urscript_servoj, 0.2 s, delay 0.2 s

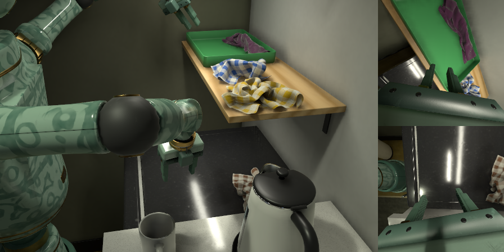R joints 105 24 -118 95 -91 64 -56, 463 -63 135, -4 23 -97, 98 20 0, 70. L joints 135 49 -111 85 120 -89 -72, 595 336 456, 57 3 -82, 62 -67 41, 29. Torso joints 385. Base. Camera 348 -768 679, 18 86 -48, 98 -21 -1
servoj([1.8289, 0.4162, -2.0586, 1.6637, -1.5809, 1.1114, -0.9707]) # right
rq_move(93) # right
servoj([2.3531, 0.8626, -1.9301, 1.4790, 2.0859, -1.5483, -1.2480]) # left
rq_move(187) # left
set_torso([0.385])
set_base([0.000, 0.000, 0.0000])

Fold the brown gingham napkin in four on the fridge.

servoj([1.8542, 0.3511, -2.0948, 1.6310, -1.6043, 1.1676, -1.0318]) # right
rq_move(112) # right
servoj([2.4794, 0.8724, -2.0015, 1.7014, 2.1569, -1.5675, -0.7916]) # left
set_base([0.000, 0.000, -0.0001])
